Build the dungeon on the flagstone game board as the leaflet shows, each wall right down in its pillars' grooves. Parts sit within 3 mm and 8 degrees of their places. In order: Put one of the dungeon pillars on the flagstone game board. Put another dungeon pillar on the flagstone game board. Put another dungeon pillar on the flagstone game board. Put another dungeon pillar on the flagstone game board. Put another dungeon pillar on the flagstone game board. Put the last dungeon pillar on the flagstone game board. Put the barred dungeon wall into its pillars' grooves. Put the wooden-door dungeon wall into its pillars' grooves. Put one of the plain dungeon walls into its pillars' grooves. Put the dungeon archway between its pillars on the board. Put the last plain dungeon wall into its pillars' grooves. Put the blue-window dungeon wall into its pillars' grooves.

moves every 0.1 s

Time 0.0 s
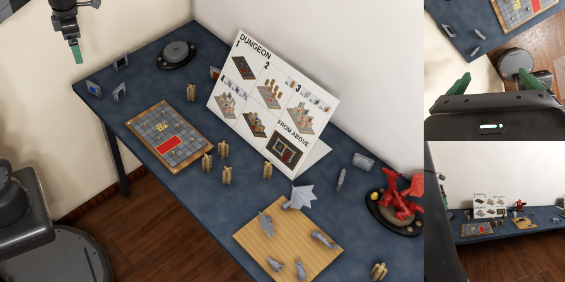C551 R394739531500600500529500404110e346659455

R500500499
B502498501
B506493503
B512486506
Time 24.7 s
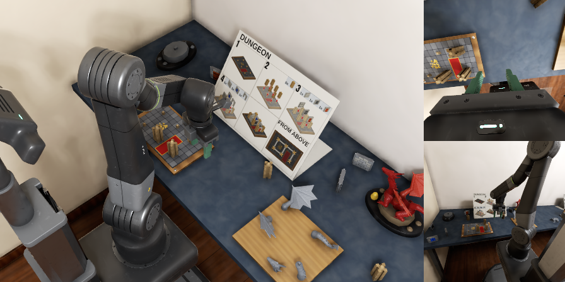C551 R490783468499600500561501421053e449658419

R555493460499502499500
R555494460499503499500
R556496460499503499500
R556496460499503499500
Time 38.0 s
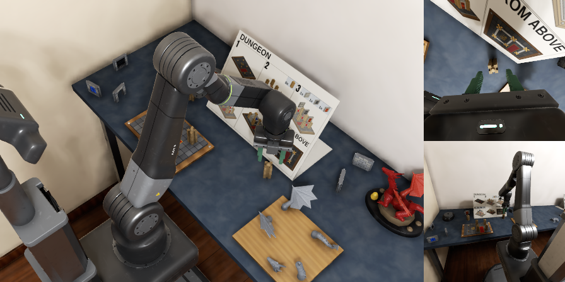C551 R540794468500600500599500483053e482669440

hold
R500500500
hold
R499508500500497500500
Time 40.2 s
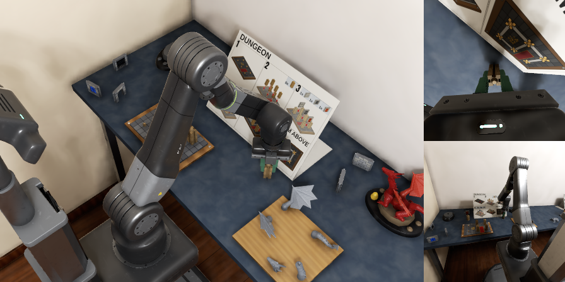C551 R539807468500600500600500491024e488674446

R499499500
hold
R499496500
R499480499501501500500
R498462500501503499500
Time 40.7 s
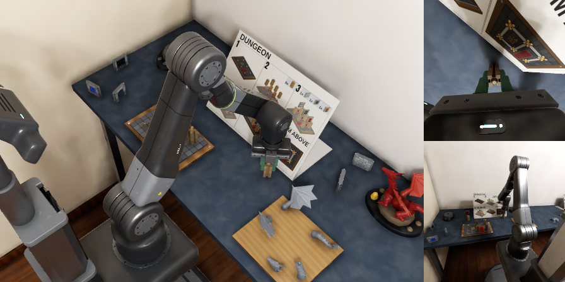C551 R539804468500600500600500490024e486672445

R491450505500506500500
R482449512499509500500
R469461522499510500500
R458476530500511501500
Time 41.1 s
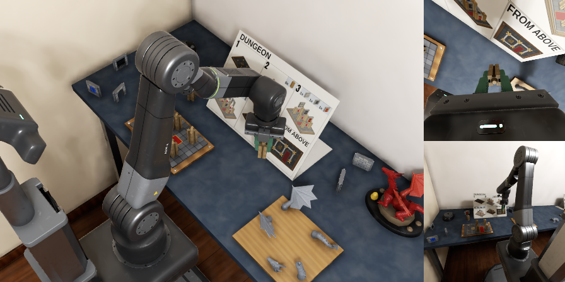C551 R531784474501600500598499478024e472665437

R451489534500511501500
R449497536501511501500
R449500536501511500500
R449501536500511500500
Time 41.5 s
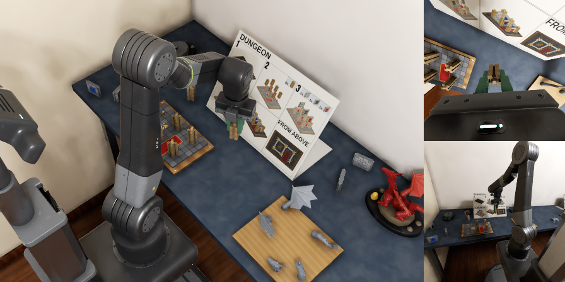C551 R510781489501600500593499462024e461663437

R448501536500511501500
R449501537501511501500
R449500536501511501500
R449500536501510501500
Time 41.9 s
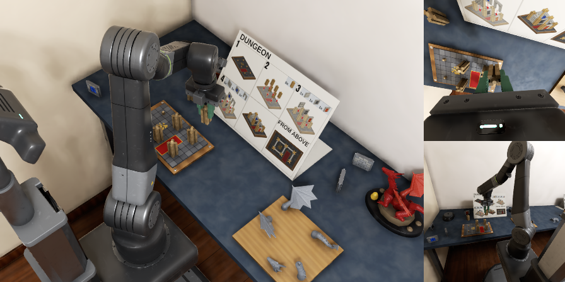C551 R488781505501600500585499447024e454663442

R449501536500510501500
R449502537500511501500
R449504537501511501500
R452509534501511501500
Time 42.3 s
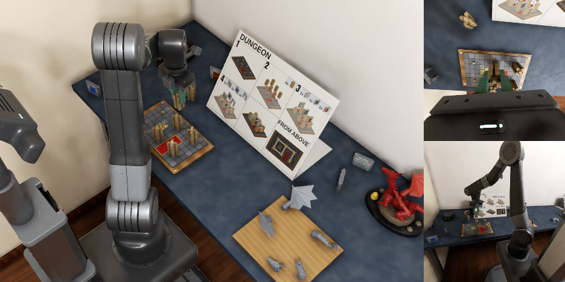C551 R466782521501600499575499434024e447666450

R461521528500510501500
R471532520500509501500
R484535511501507500500
R494530503501504500500
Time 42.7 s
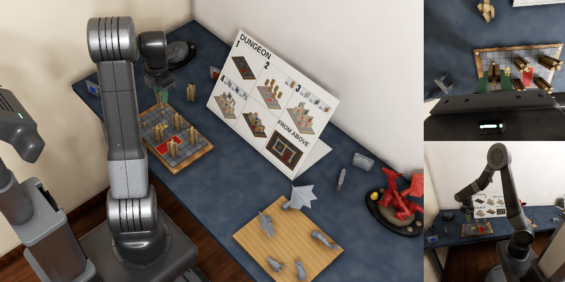C551 R453793530500600499566499425024e441672463

R500517500
R501506499
hold
hold
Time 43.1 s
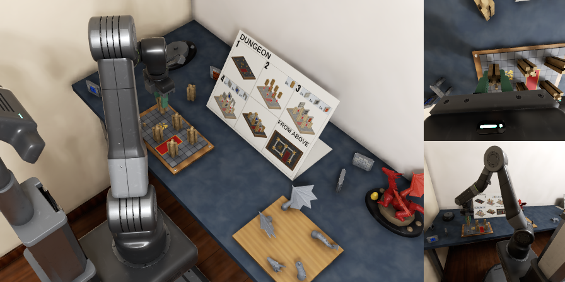C551 R453798530500600500565500424024e441673466

hold
hold
hold
R501499499
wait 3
R500501499
R500503499
R500505499
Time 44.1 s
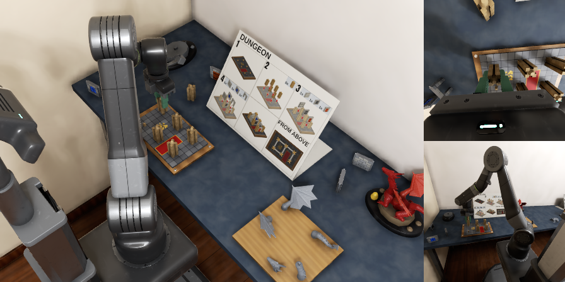C551 R453799530500600500565500424024e441674466

R501505499
R501505499
R500505499
R500505499
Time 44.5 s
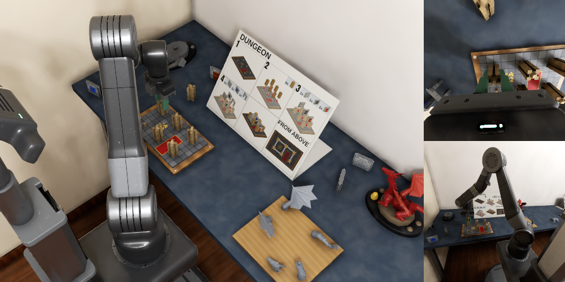C551 R453801530500600500565500424024e441675468

R500505499
R500505499
R500504499
hold
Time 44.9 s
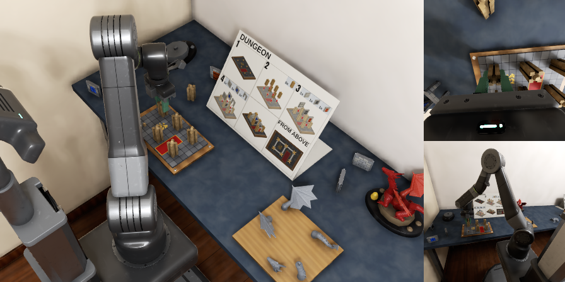C551 R453803530500600500565500424024e441676469

hold
R501500499500500500529
hold
R500499499
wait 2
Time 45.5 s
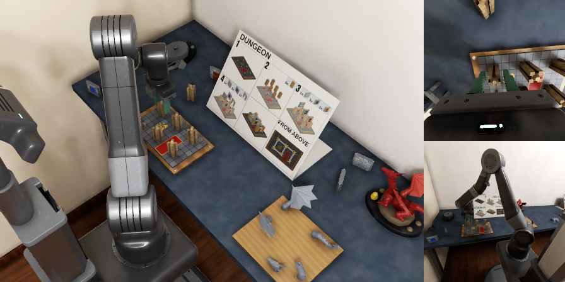C551 R453803530500600500565500424051e441676469

hold
hold
hold
R501483499
R502467501500499500500
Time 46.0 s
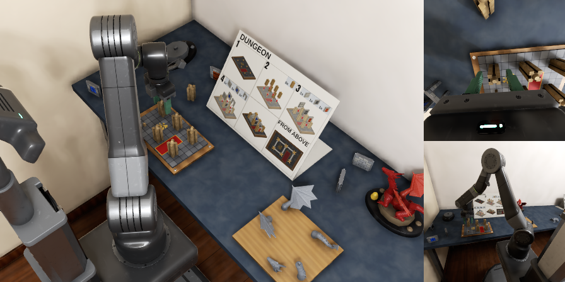C551 R453801530500600500565500424053e441675467

R511464508500492500500
R521472518500483500500
R529484526500479500500
R533493530500479500500
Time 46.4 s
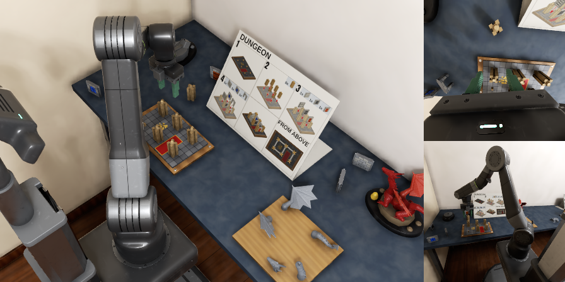C551 R461789537500600500580500439053e445673466

R535500530500479500500
R533505529500480500500
R527512523501482500500
R518517516501485500500
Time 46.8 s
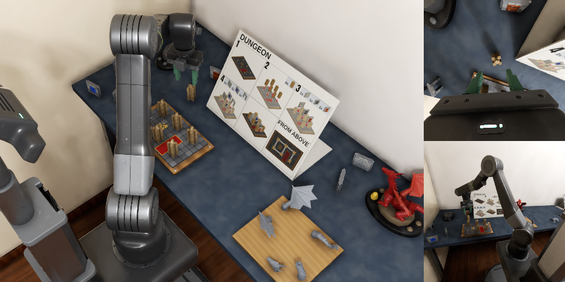C551 R475791550499600500594500466053e451681476

R509512507501491499500
hold
hold
R500499499
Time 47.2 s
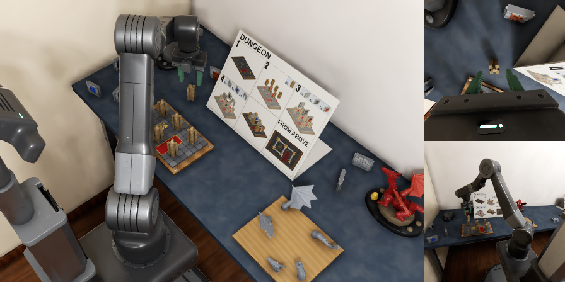C551 R477794552500600500596500473053e453683479

hold
R500507499
R500521498
R500529499500501500483
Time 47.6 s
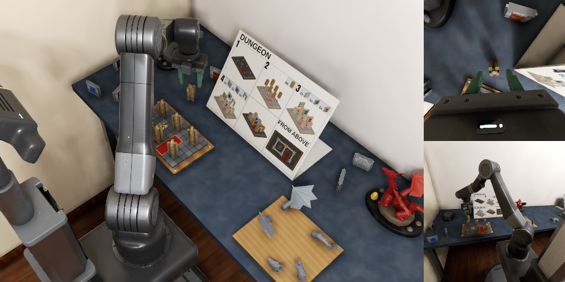C551 R477799552500600500596500473053e453685481

R500527499
R500518498
R499507498
hold
